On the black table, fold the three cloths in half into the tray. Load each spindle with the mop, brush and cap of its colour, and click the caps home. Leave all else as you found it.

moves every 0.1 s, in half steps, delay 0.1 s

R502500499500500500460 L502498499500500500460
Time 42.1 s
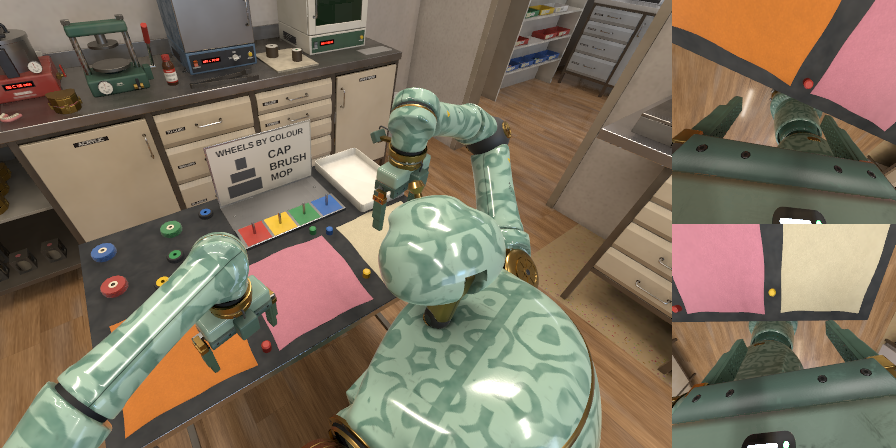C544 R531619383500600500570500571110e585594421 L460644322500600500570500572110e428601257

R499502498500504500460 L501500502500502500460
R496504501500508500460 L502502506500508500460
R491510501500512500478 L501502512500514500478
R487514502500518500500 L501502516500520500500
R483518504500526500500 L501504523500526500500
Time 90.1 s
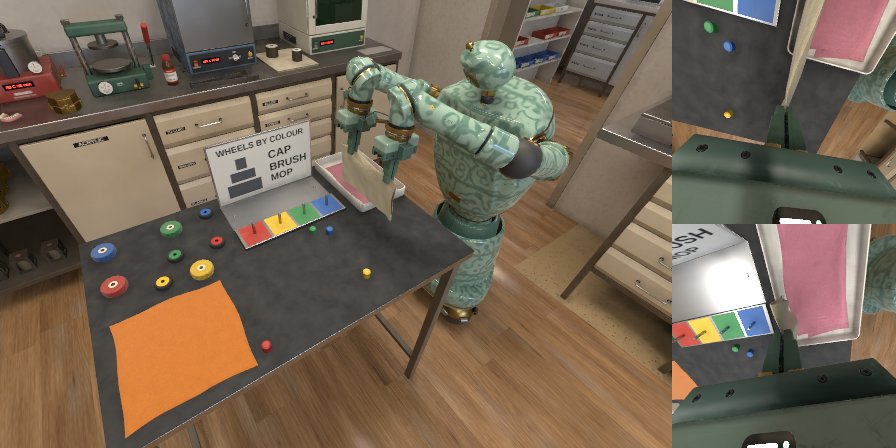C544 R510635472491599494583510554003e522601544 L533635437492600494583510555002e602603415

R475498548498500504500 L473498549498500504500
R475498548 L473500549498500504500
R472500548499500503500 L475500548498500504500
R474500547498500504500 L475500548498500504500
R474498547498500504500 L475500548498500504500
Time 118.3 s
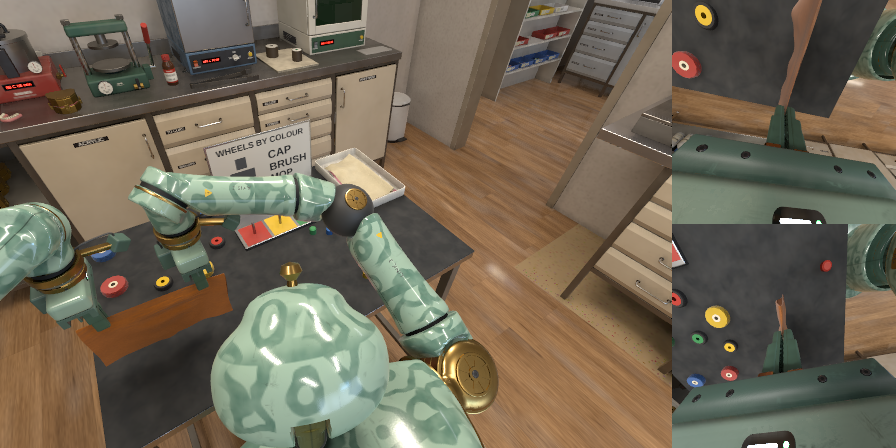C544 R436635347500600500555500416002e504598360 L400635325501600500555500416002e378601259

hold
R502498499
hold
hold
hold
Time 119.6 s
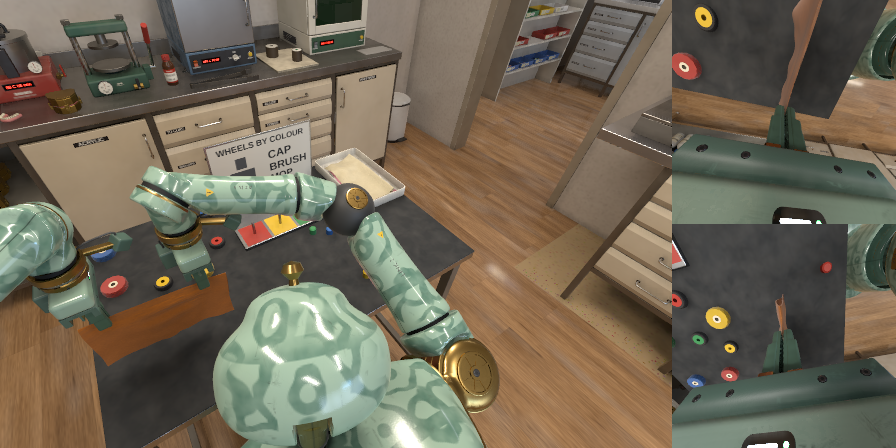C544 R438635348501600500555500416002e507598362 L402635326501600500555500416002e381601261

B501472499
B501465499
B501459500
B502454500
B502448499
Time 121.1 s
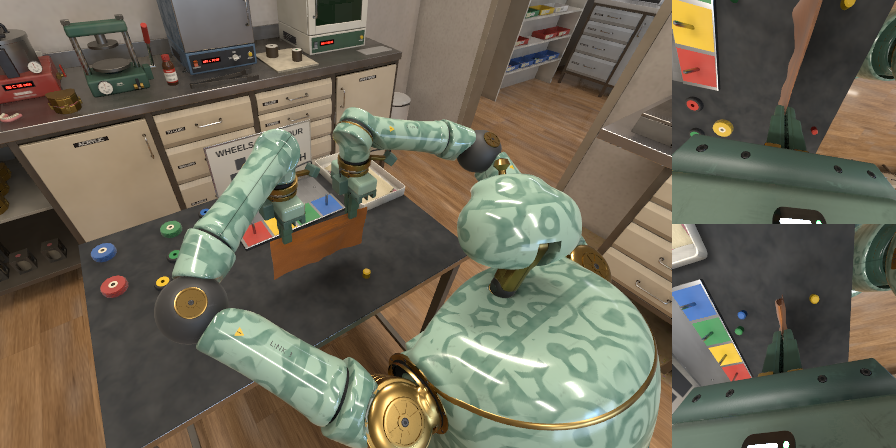C544 R515635403500600500554500416002e584598416 L479635382501600500554500416002e457601316

B502435499
B502438499
B502442499
B502447500
B502453500
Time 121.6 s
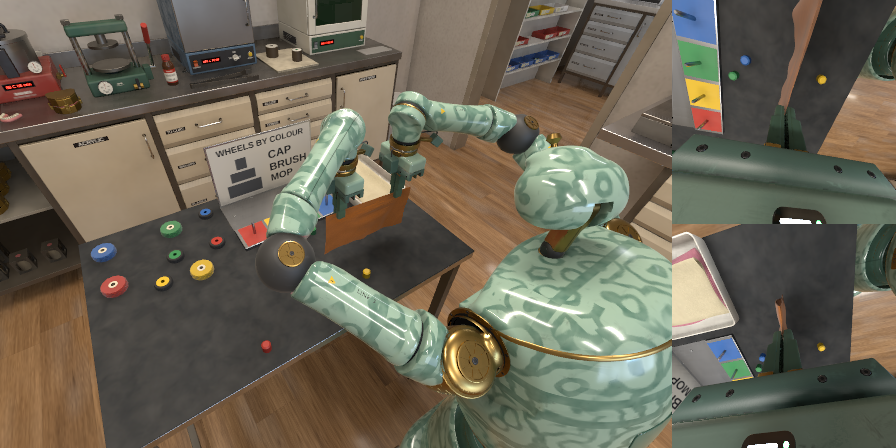C544 R543635423500600500554500416002e612598435 L507635402500600500554500416002e485601336

B501458499
B501464499
B501470500
B501477500
B501485500
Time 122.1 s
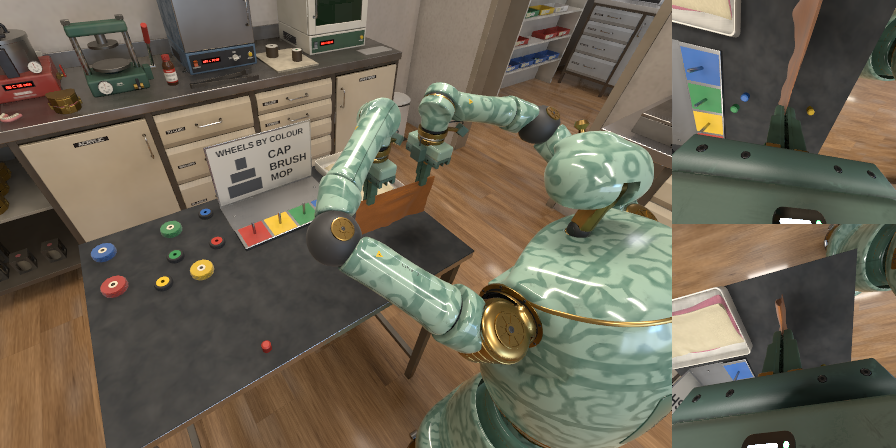C544 R559635434500600500553500416002e627598446 L523635413500600500554500416002e500601347

B500492500
B500496500
B501496504
B501491510
B502485515
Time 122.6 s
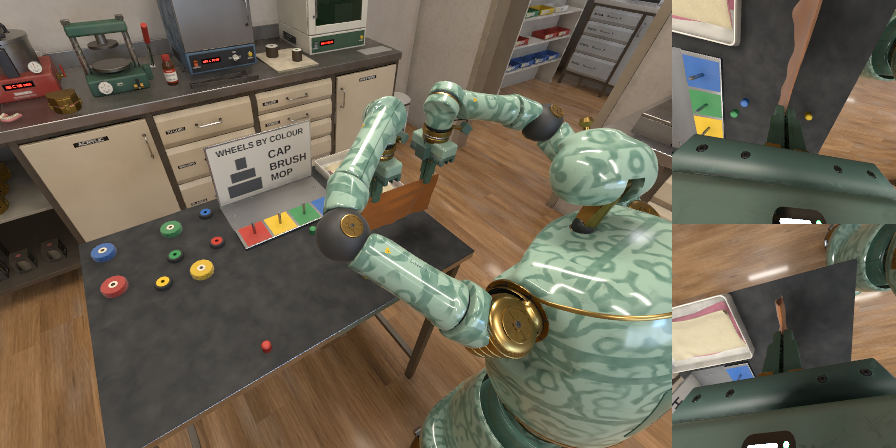C544 R560635435500600500555500416002e629598449 L524635414501600500555500416002e503601348

B503480520
B504475525
B505471531
B507466536
B507461540
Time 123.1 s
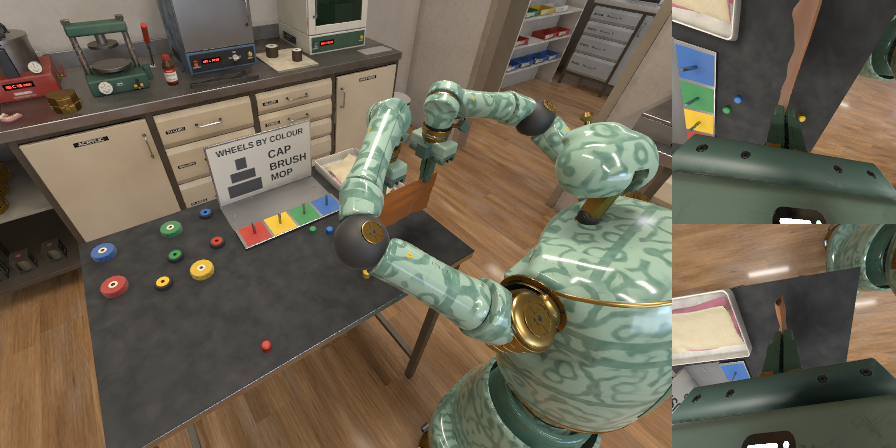C544 R560635437500600500563500422002e627598457 L527635411501600500563500423002e512601344

B508457544
B509453548
B510449553
B511446556
B512443559
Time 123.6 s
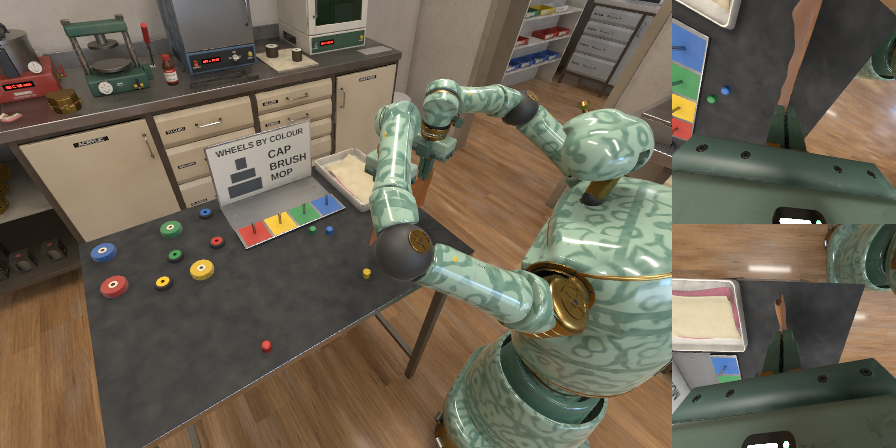C544 R559635440500600500577500436002e621598473 L532635408501600500577500436002e531601339

B512440563
B513437566
B513435567
B514434569
B515432571
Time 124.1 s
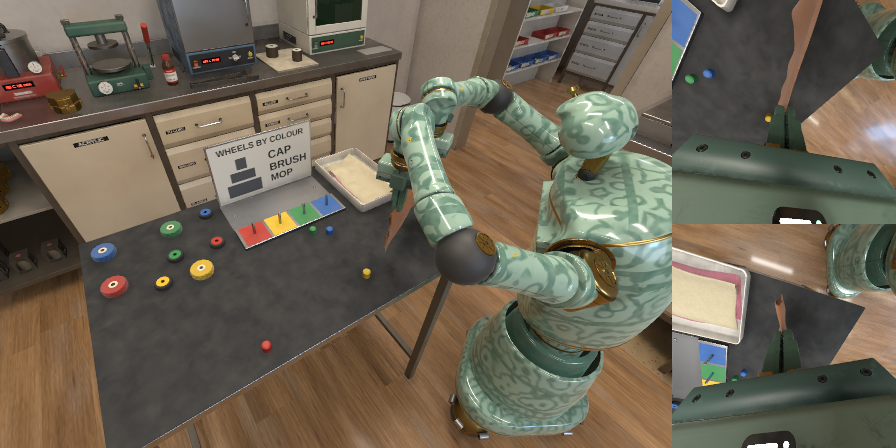C544 R558635443500600500591500458002e609598490 L539635406500600500591500458002e556601338

B515431572
B515430573
B515429574
B515428574
B515429573
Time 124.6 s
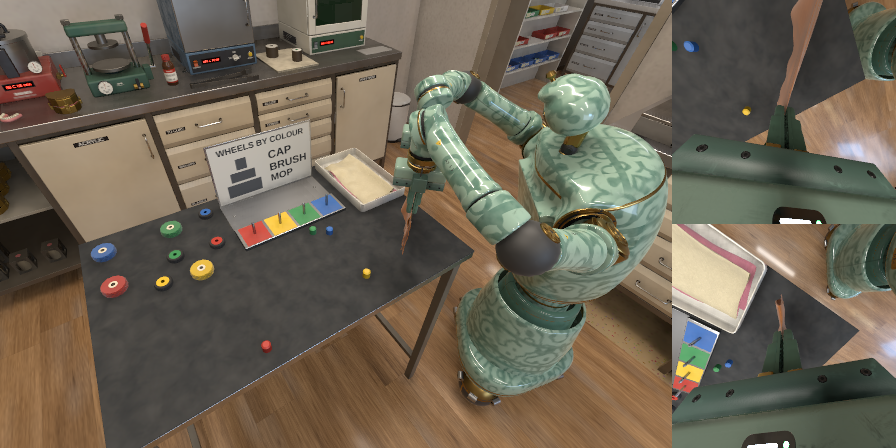C544 R555635446500600500599500485002e591598506 L548635405500600500599500485002e583601345

B515430573
B515431572
B515432571
B514434569
B513436567
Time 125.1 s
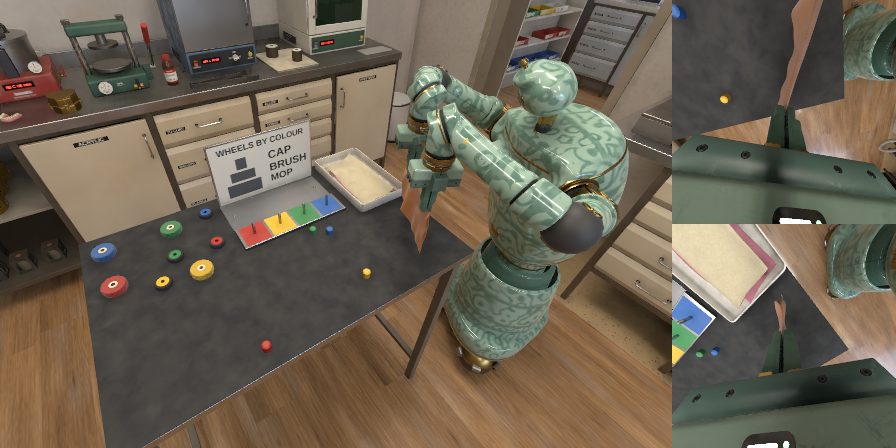C544 R552635448500600500599500513002e570598516 L556635407500600500599500513002e606601358

B513438565
B512441561
B511444558
B510447555
B509451550
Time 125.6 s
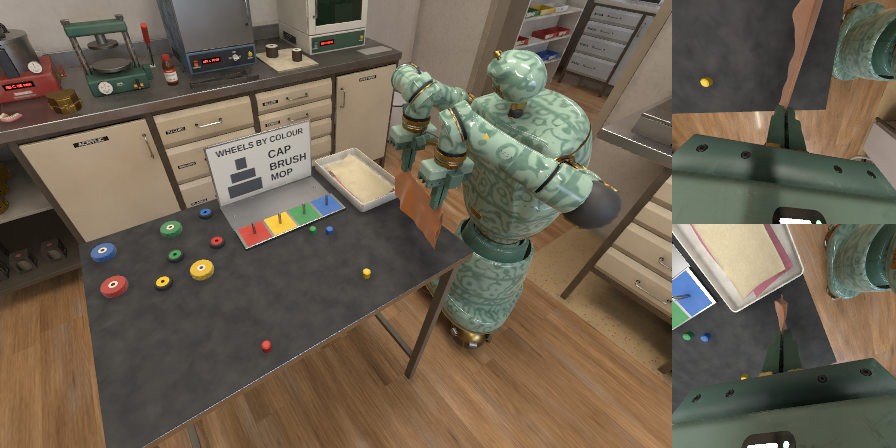C544 R549635449500600500594500535002e551598519 L562635410500600500593500536002e622601374

B508455546
B508460542
B507464538
L502500499 B506468533
B505472528
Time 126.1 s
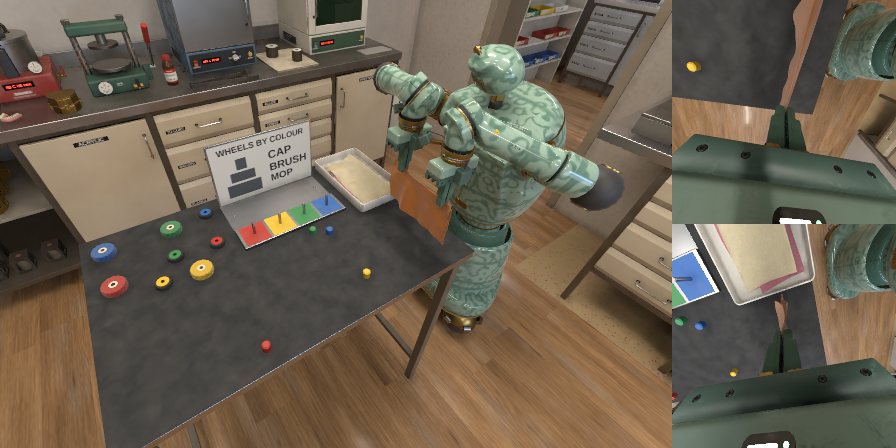C544 R546635449500600500587500550002e537598519 L566635412500600501587500550002e631601387

B504477523
B502483518
B502488513
B501493508
hold
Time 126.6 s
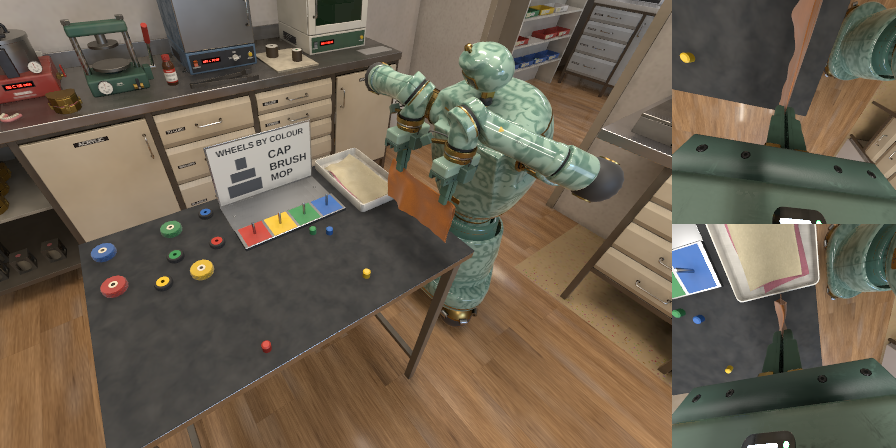C544 R546635449500600500583500555002e532598518 L568635414500600500583500555002e634601393

hold
hold
R494500506 L494498506
R487500513 L487498513498500501500
R480498523498500501500 L481498522
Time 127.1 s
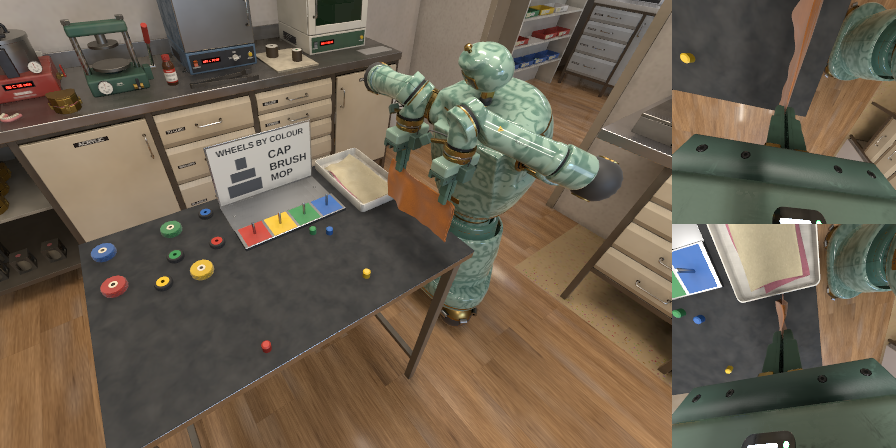C544 R544635450500600500583500555002e531598519 L566635415500600500583500555002e632601393

R474498530498500504500 L476498528499500503500
R467498534 L466498535498500504500
R461498538499500503500 L461498538496500505500
R459498542498500504500 L459500542
R459498542498500504500 L459498542498500504500
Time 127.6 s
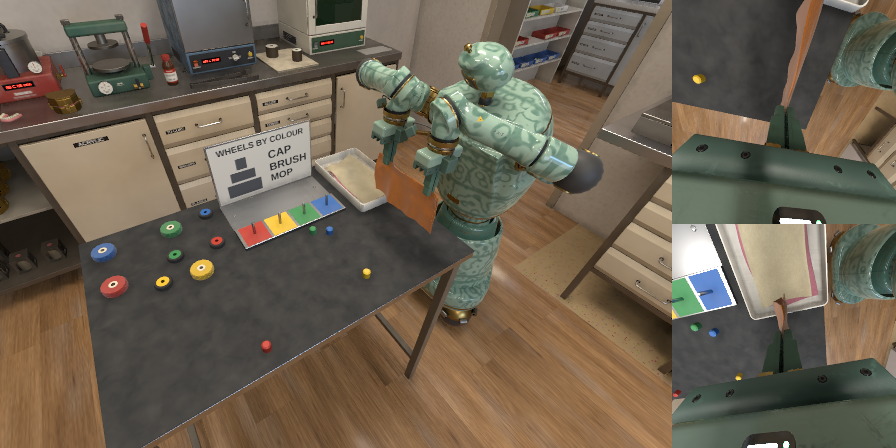C544 R535635460497600498583504555002e525598530 L557635425497600498584503555002e623599398

R459498542498500504500 L460498541496500505500
R459498542498500504500 L460498541
R459496542499500506500 L459498542498500504500
R457496541 L459498542497500507500
R459498542498500504500 L460498541
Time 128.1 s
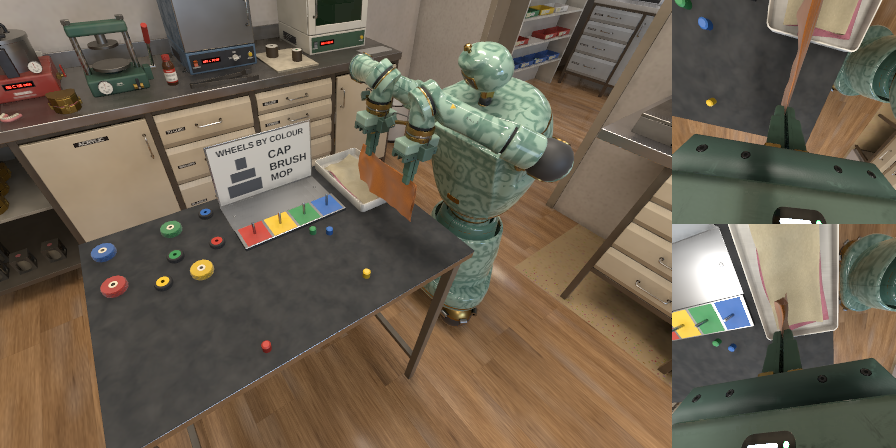C544 R523635471493600496583508555002e520598543 L545635436494600496583508555002e611598407

R460500541498500504500 L460498541498500504500
R459498542498500504500 L460498544496500505500
R459498542498500504500 L460498541496500505500
R459498542498500504500 L460498541499500506500
R457498541498500504500 L460498541499500506500
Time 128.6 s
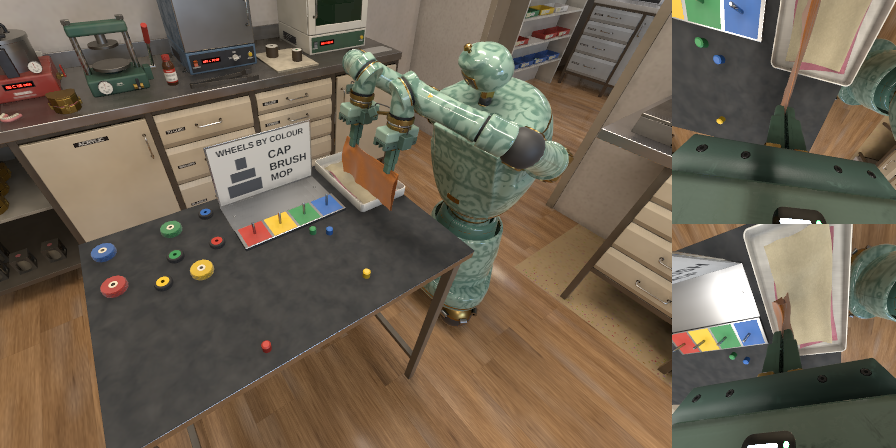C544 R511635483490599493583512554002e517599556 L534635448490599494583512554002e601597418

R459498540499500506500 L459498540496500505500
R460498541499500506500 L460498541496500505500
R465498538 L464500536
R469498533499500503500 L469500533498500504500
R472498526498500504500 L475498527
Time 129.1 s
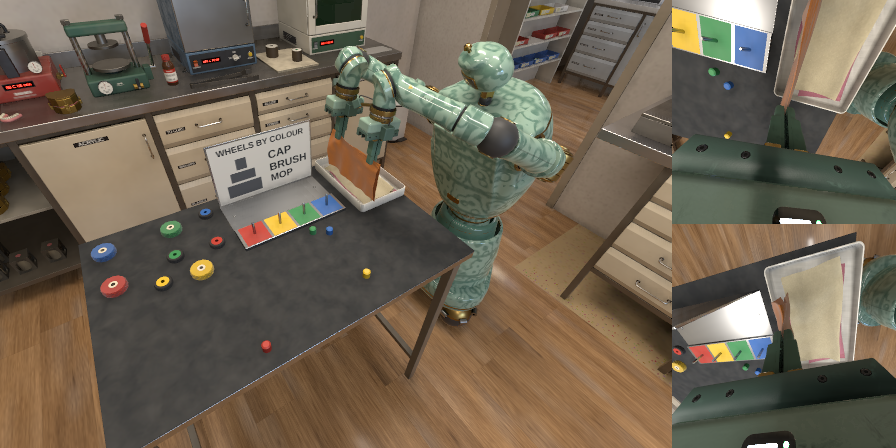C544 R500635493487599492583516554002e516600567 L523635458487599491583515554002e592598430

R478496522 L480498521498500504500
R485498517 L485498517
R491498511 L491498511
R496498505 L496498505
hold
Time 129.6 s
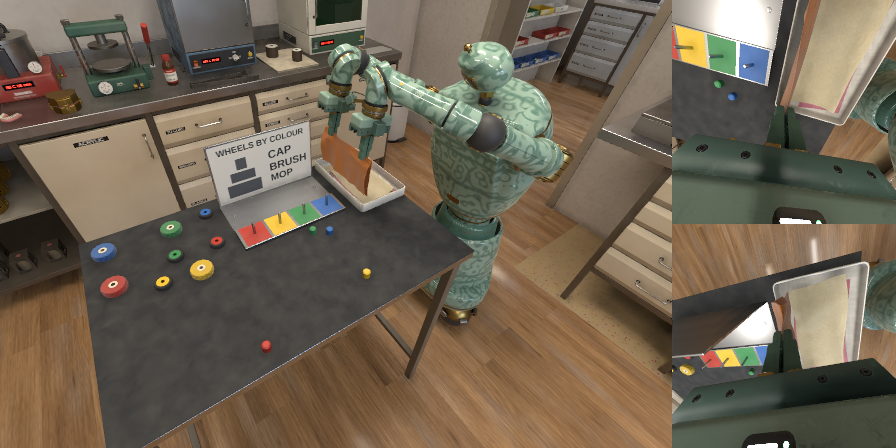C544 R496634497486599491582517554002e516601570 L519635462486599491582517554002e590599436

hold
R501500502
hold
hold
hold
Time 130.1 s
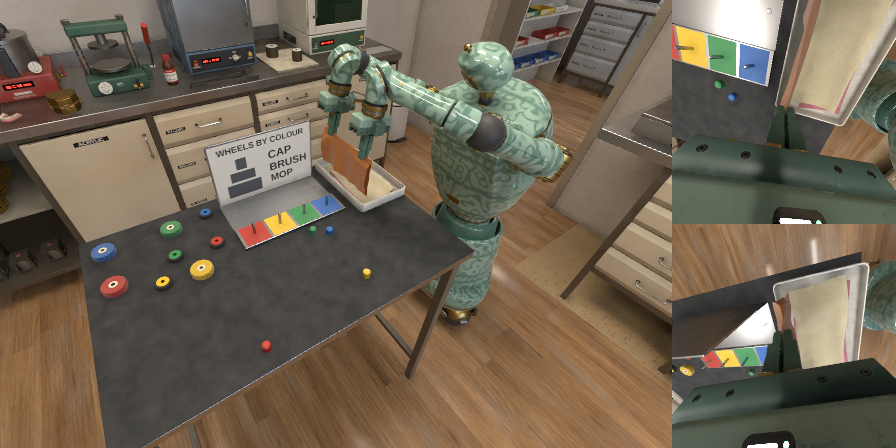C544 R496635497486599491582517554002e516601570 L519635462486599491582517554002e590599436

hold
hold
hold
hold
R500502500499500503500 L500504500498500501500
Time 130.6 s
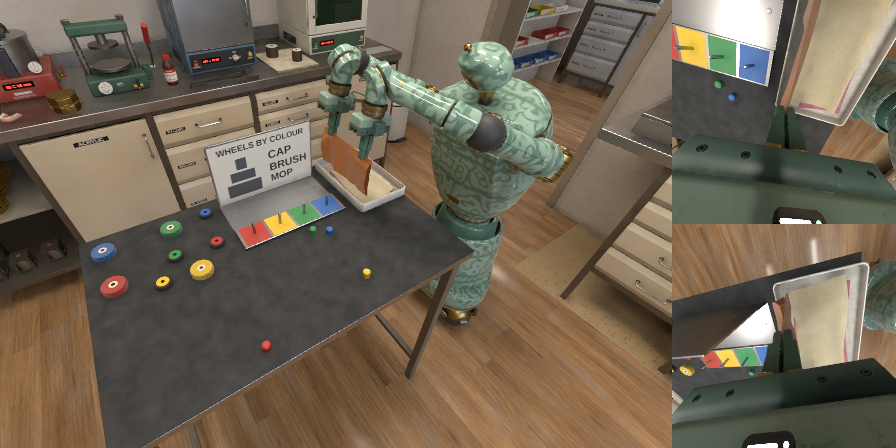C544 R496635497486599491582517554002e516601570 L519635462486599491582517554002e590599436

R500508500498500504500 L500508500498500504500
R501514502496500505500e492520510 L501512502496500505500
R501518502494500506500 L501516502496500505500
R501522502494500506500 L501524502496500508500
R501526502494500509500 L501528502496500508500
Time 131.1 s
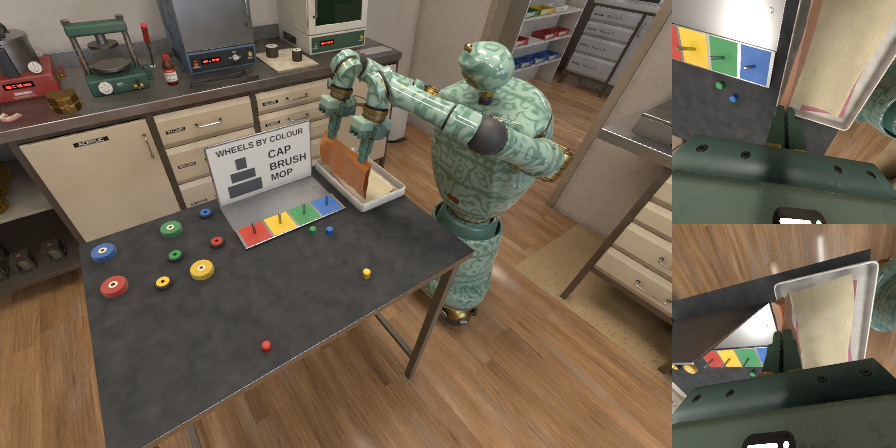C544 R496639497481597487581523553002e515606573 L519639463481597487581523553002e590600432

R505528504494500509500 L505528504496500508500
R512526507496500508500 L510524508494500509500
R517522510496500508500 L517522510496500508500
R521518513494500506500 L519520511496500505500
R521518513496500505500 L521518513496500505500
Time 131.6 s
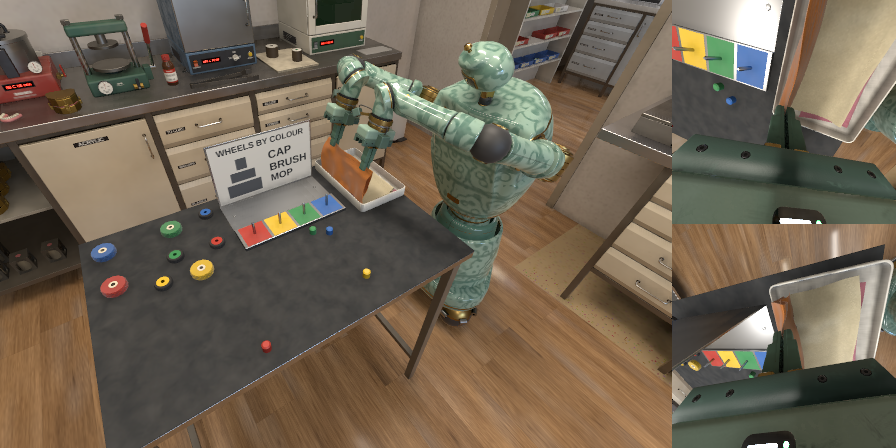C544 R499646499473595483579532552002e514611579 L522646464474595483580531552002e591602428

R521516513498500504500 L522516514496500505500
R522516514498500504500 L521516513496500505500
R522518514496500505500 L519518514498500504500
R521520513496500505500 L519518514498500504500
R521518513498500504500 L521518513498500504500
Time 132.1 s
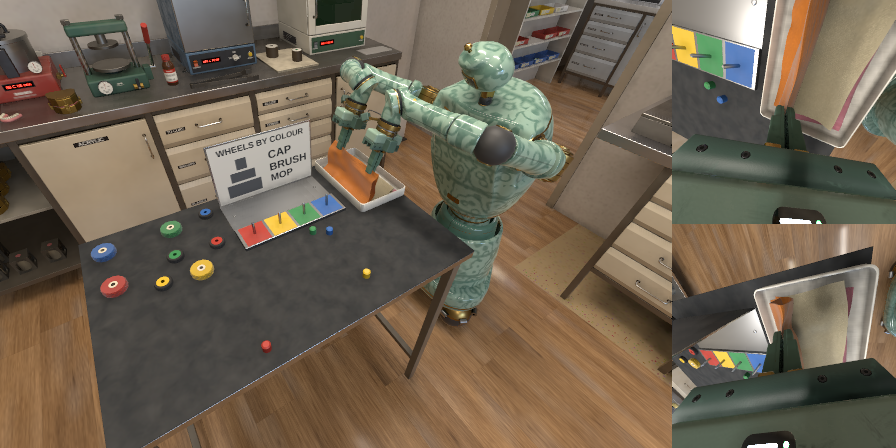C544 R504652503469593480578537551002e515615584 L527652468470593480578536551002e593602426

R522518514498500504500 L523518513498500504500
R522518514498500504500 L522518514496500505500
R521518513 L520518515
R521518513498498501500 L521520513498500501500
R521520513497500502500 L521520513499500503500
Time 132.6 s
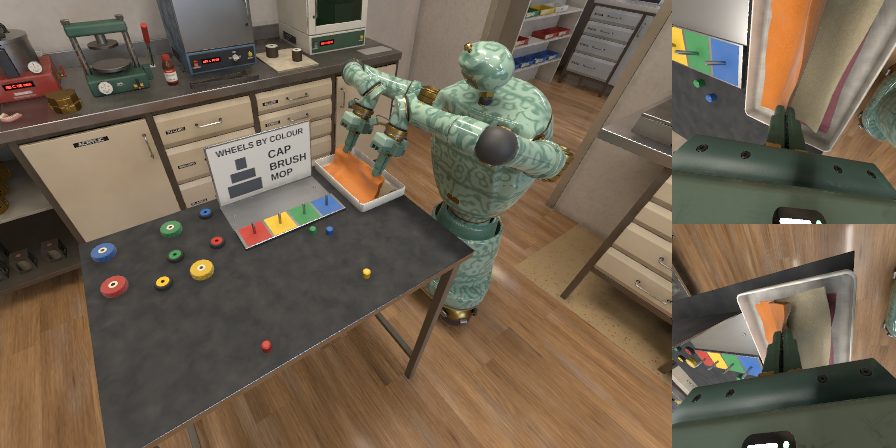C544 R510657506466592478577540550002e516618589 L532657472467592478577540550002e593602425

R521520513 L521520513499500503500
R519520514 L521520513498500501500
R519520514499500503500 L519520514498500501500
R518520512 L518518512
R516516509 L516516509
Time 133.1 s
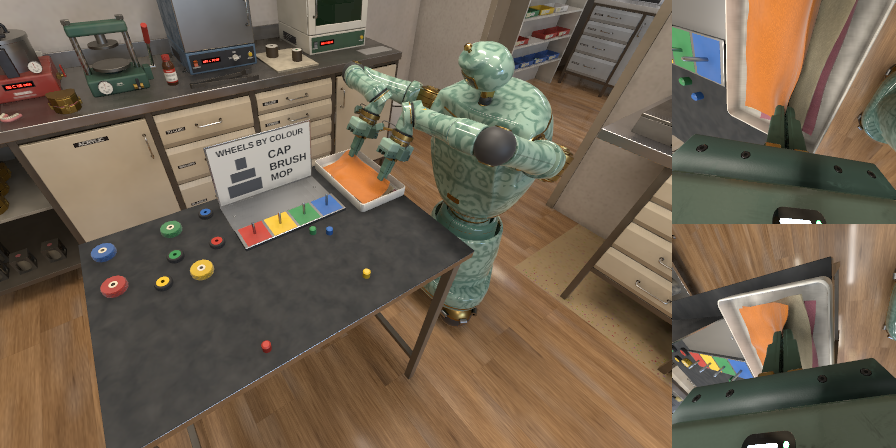C544 R515663510464591477576543549002e516621592 L538663475465591477576542550002e593602425

R514514507 L513514508
R512512507 L510512508
R508508504 L508508504
R505504504 L507504503
R504502502 L504502502
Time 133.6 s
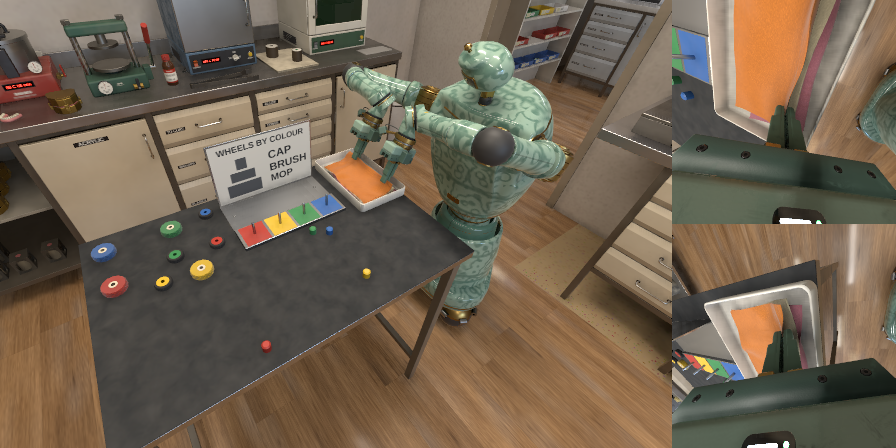C544 R517666511464591477576542549002e517622593 L540666477465591477576542550002e592603426

L501500502498500501500
hold
hold
R501498502500500500520 L500498500500500500520
hold
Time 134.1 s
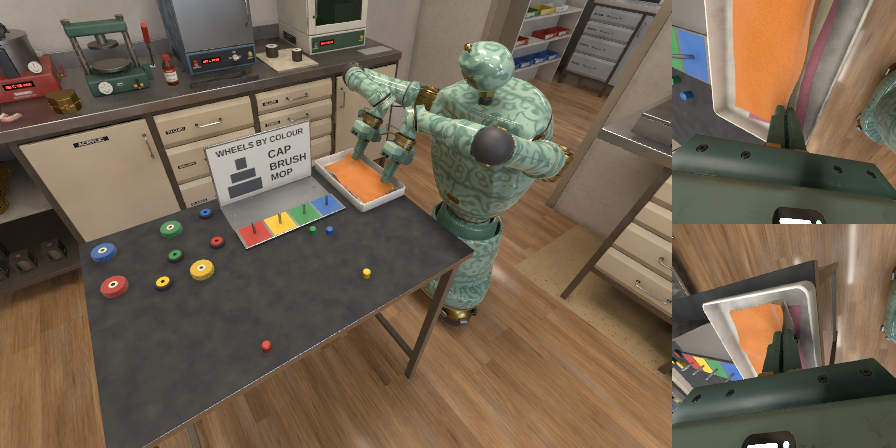C544 R517667511464591477576542549002e517622593 L540666477465591477576542550002e592603426

hold
L503500501
hold
hold
hold
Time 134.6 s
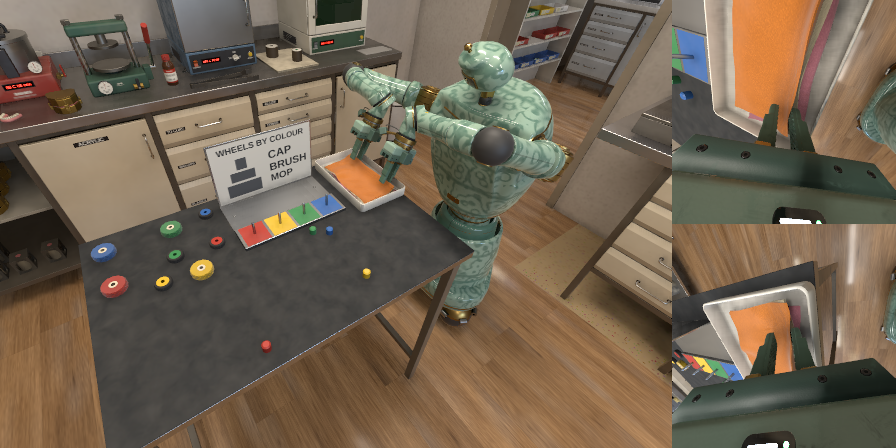C544 R517666511464591477576542549022e517622593 L540667477465591477576542550022e592603426

hold
L501496502
R503494501 L504490502
R507488503 L508484504
R509478506 L511476505
R510472508 L513468508e507486503
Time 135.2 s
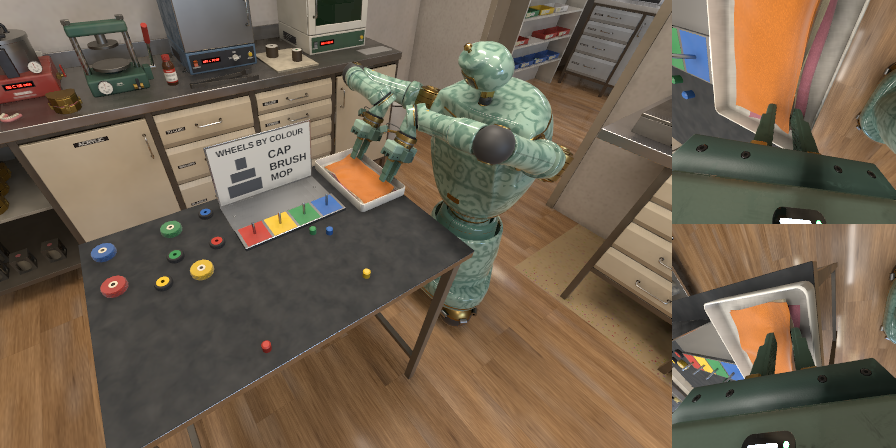C544 R518665512465591477576542549022e517621593 L541664477465591477576542550022e593600427

R514466510 L515458512e511478502
R516460509 L521452510
R519456511 L533446502
R518458512 L542452486
R514466510506500491500 L549470462503494498500
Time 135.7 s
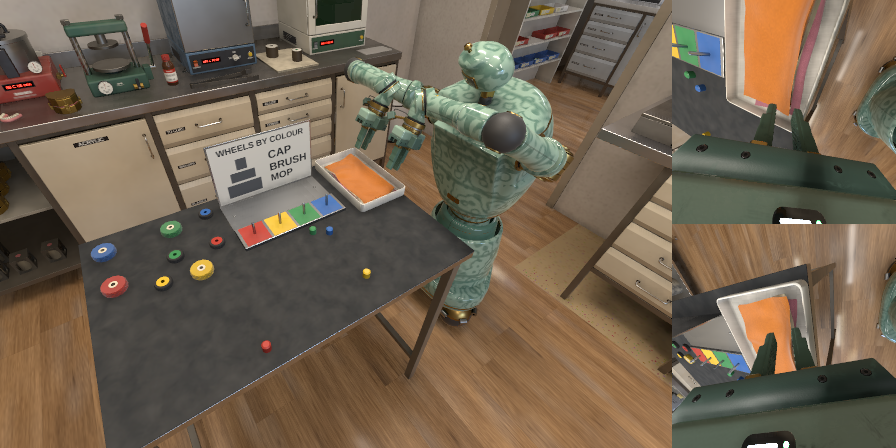C544 R522654515464591477576543549022e519616595 L548652478465590477576543550022e599591426

R512474511514500481500 L556490440507490496500
R508476512516498477500 L559502426507488493500
R503478512515498476500 L560508424509486492500
R499484513514500478500 L559508426509486492500
R498486511514500481500 L558508429507486493500e567520435
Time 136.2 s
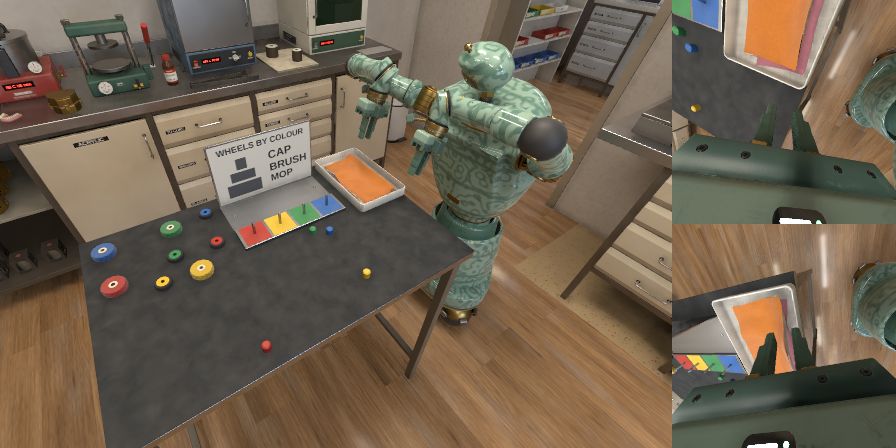C544 R524648518483598488581521554022e519613592 L563650461471593480572536560022e616591408

R495486511512500482500 L559508426507486493500
R495488511512500485500 L559508426506488491500
R497490509510500486500 L559506426506488491500
R498492508509500489500 L559508426507486493500
R499496506506500494500 L559508426507486493500
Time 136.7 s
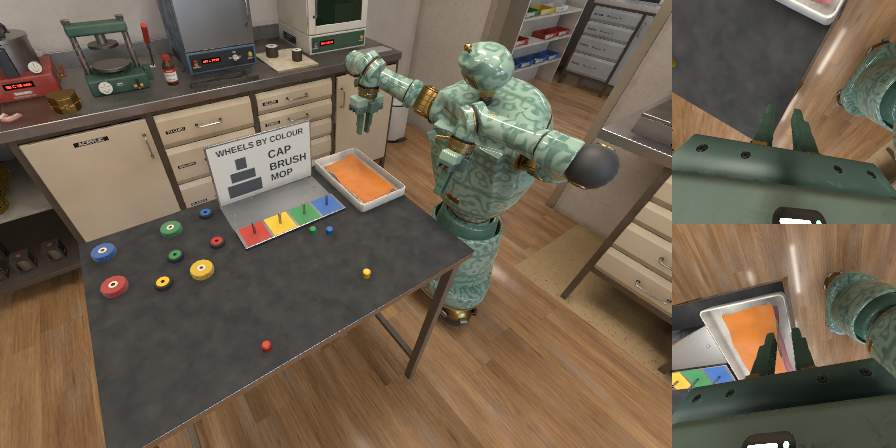C544 R523644521498600498583503556022e518610590 L578652441479596483566527570022e639599393

L559508426506486491500
L559508426508486490500
L559508426507486493500
R502498499 L559508426507486493500
L559506426507488493500
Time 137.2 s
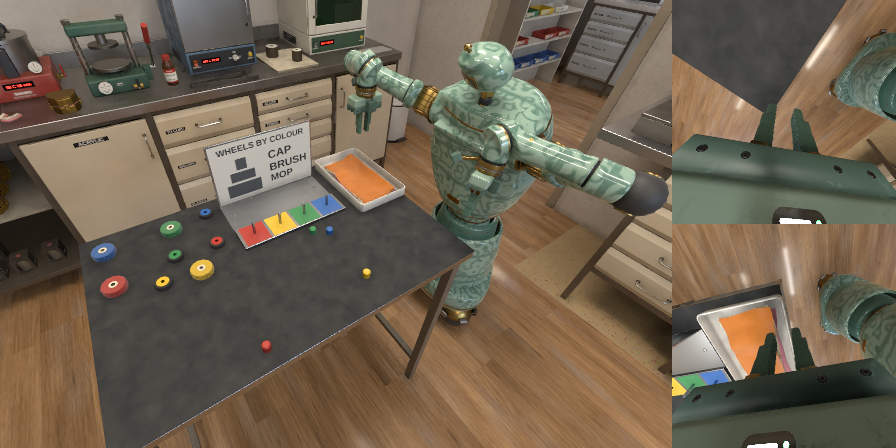C544 R523644521500600499583500556022e518610590 L594654421487598489558517580022e664610387

L559506426506488491500
L557508428506486491500
L557508428507486493500
L557506428507488493500
L553506435504488492500
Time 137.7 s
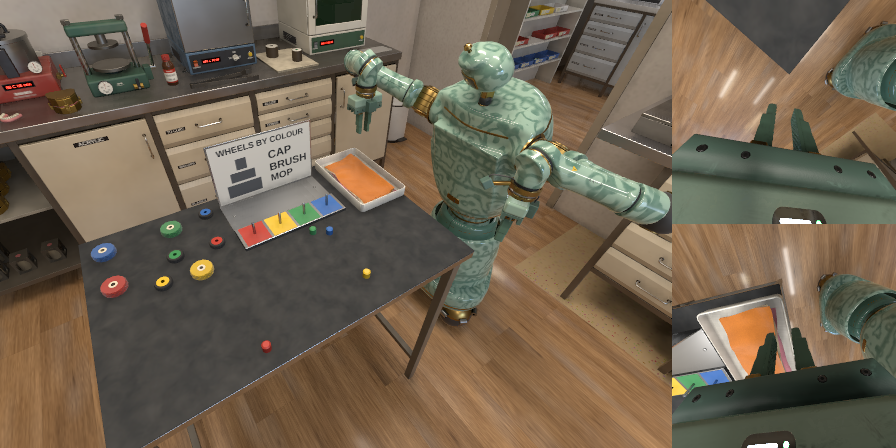C544 R523644521500600499583500555022e518610590 L610656400494600495549507587022e683622388

L546506443504490492500
L538504453504492495500
L532504462502492496500
L524504472502494496500
L517502479502496496500
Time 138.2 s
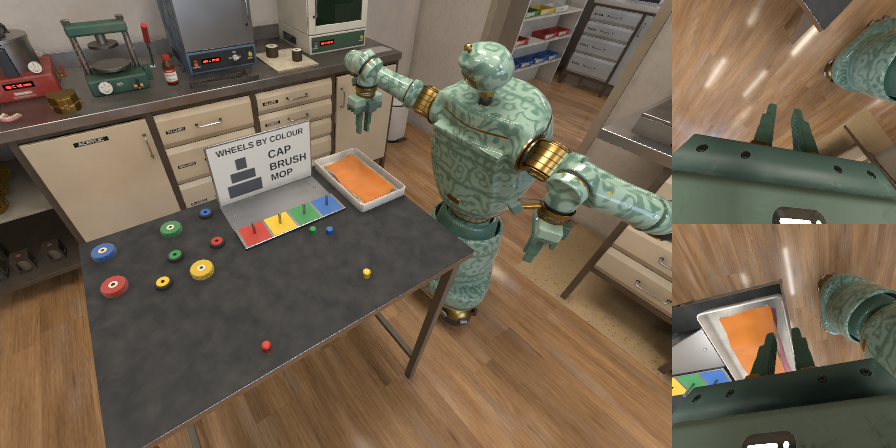C544 R523644521500600499583500555022e518610590 L620657387499600500541501591022e689628391

L509500489
hold
hold
hold
B500502498
B499505495
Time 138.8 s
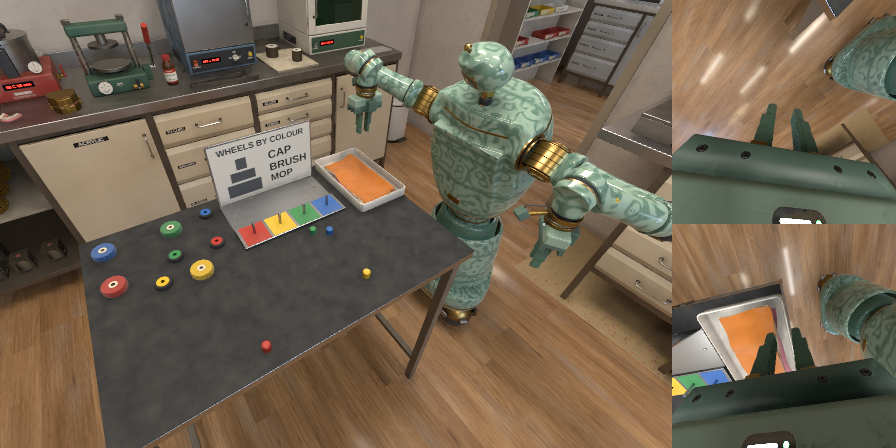C544 R523644521500600500583500555022e519610590 L622657385500600500540500591022e690628390

B499509491
B498513487
B498517482
B498521479
B497524475
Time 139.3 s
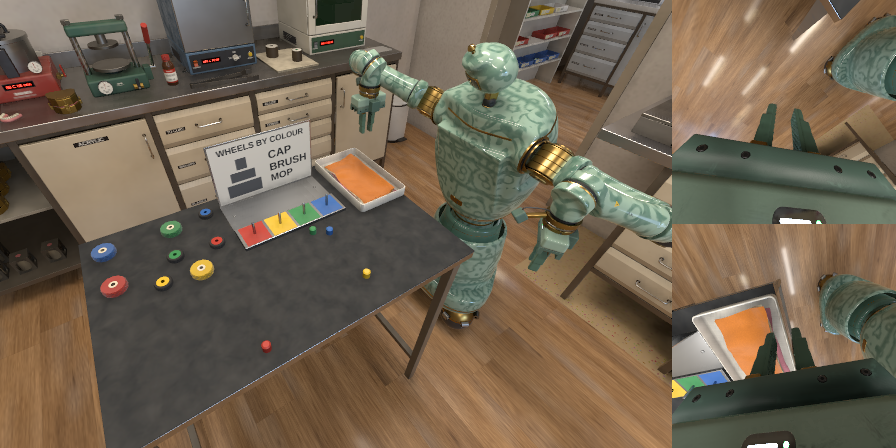C544 R527644522500600499586500551022e527610591 L619657381500600500545500589022e687628382

B497527472
B496531468
B496535465
L502500499 B496538462
B496540459
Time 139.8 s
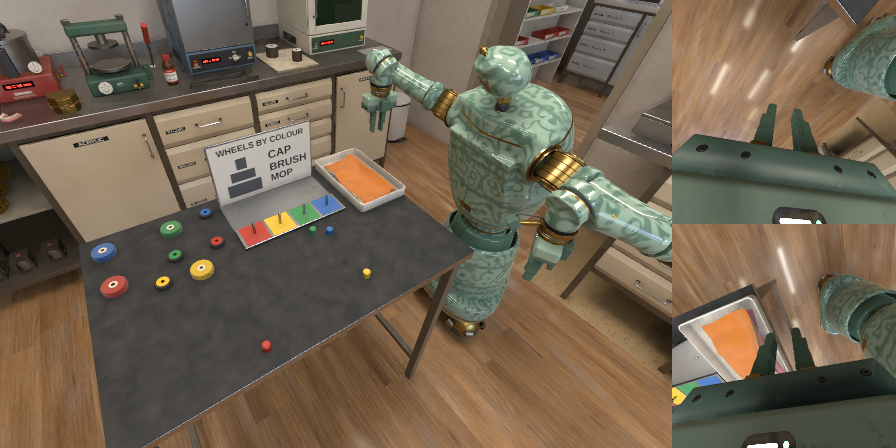C544 R538644523500600499591500540022e548610592 L612657373500600500555500583022e679628365

B496543455
B496546452
B495549451
B495551449
B495553446
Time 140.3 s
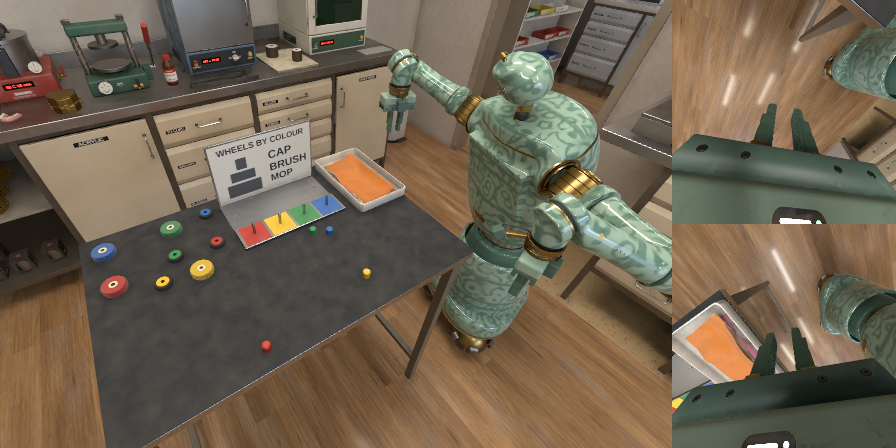C544 R554644523500600500597500523022e577610589 L600657362500600500569500572022e663628341

B495555443
B495557442
B495558441
B495559440
B495560438
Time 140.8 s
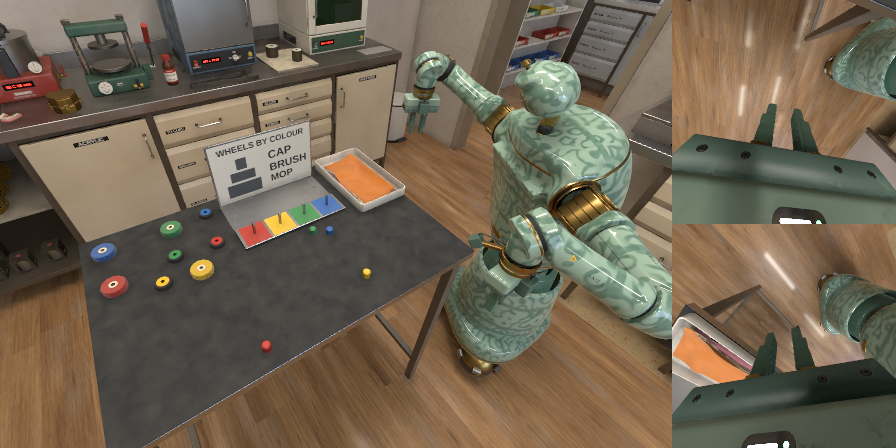C544 R573644519500600500600500501022e611610578 L582657351500600500584500555022e639628317

B495561437
B495562437
B495563437
B495562437
B495562437
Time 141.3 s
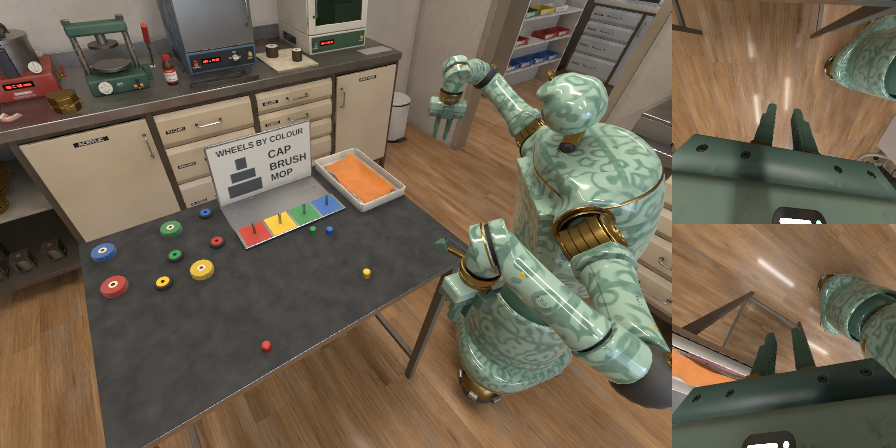C544 R593644510499600500597500477022e643610558 L560657345500600500595500533022e607628298

B495561437
B495561437
B495560439
B495559441
B495557442
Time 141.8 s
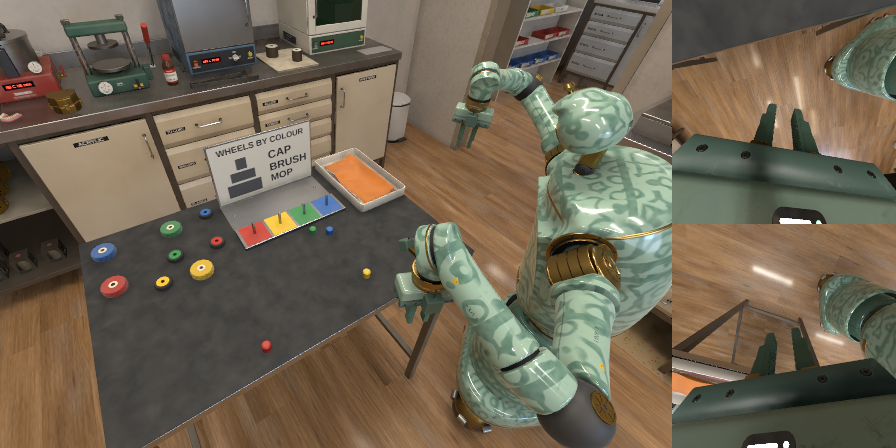C544 R609644497499600500589501454022e670610531 L538657344500600500600500509022e573628287

B495555443
B495554444
B495552447
B495550450
B496548451
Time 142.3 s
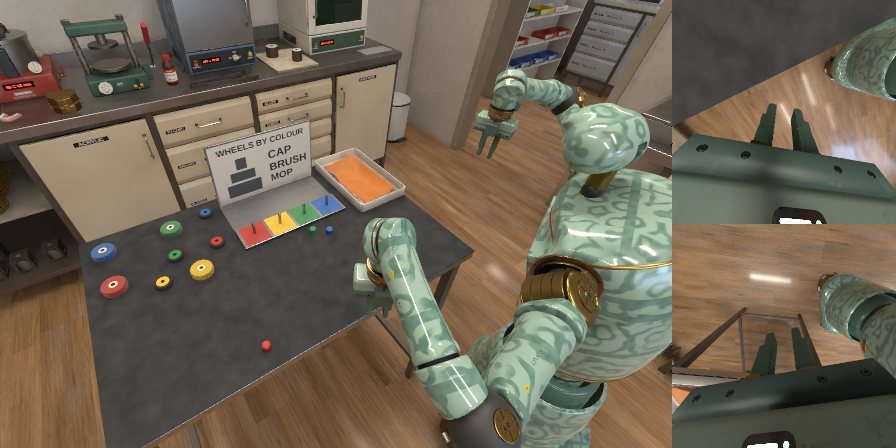C544 R621644481499600500577500436022e687610503 L519657348500600500599500487022e541628285

B496545454
B496542457
B496539460
B496536463
B496533466
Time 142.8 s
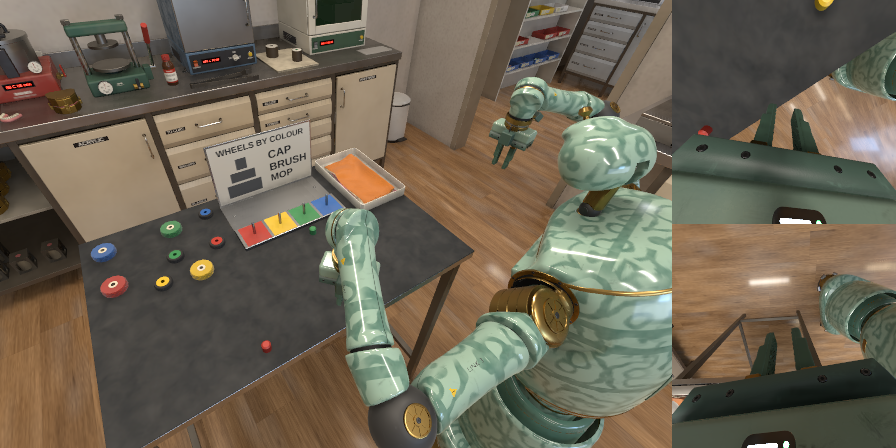C544 R628644468499600500565500424022e696610479 L504657354500600500596500471022e516628288

B497529470
B497526474
B497522477
B498519481
B498515485
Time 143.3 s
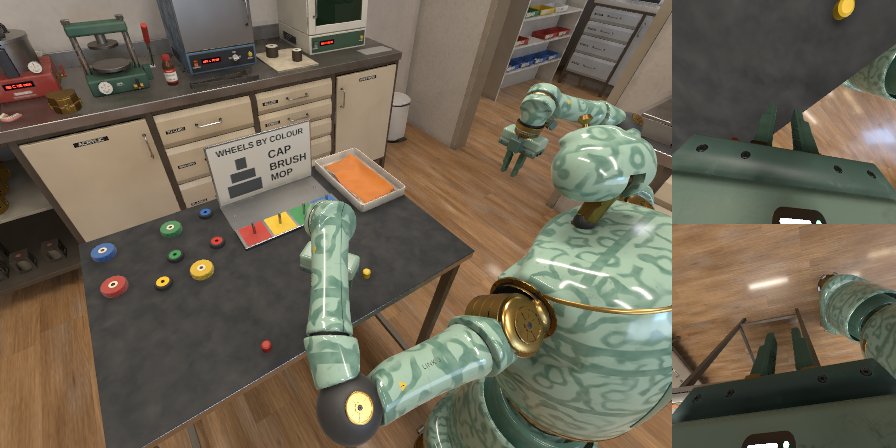C544 R631644459500600500556500417022e700610464 L496657359500600500592500461022e502628291

B498511488
B499508492
B500504496
B500503498
B499506496
